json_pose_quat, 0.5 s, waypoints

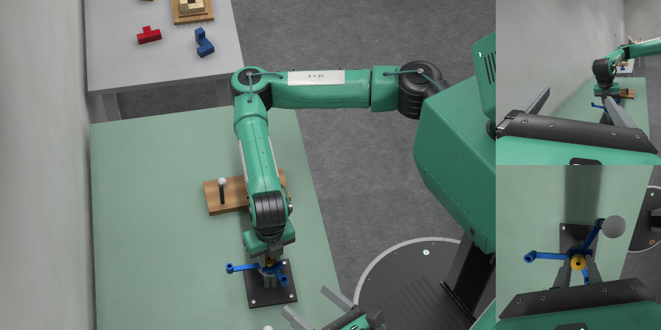R 554 -140 907, 0 0 -100, -99 11 0, 28. L 604 94 1138, 24 -97 -7, -88 -18 -43, 110. Camera 1011 638 2488, -28 -53 -80, -87 50 -3
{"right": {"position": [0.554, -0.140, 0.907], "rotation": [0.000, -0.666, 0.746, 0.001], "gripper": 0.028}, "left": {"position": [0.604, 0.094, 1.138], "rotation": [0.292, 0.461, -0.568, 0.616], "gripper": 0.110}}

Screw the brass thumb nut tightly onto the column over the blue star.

{"right": {"position": [0.553, -0.141, 0.907], "gripper": 0.043}}
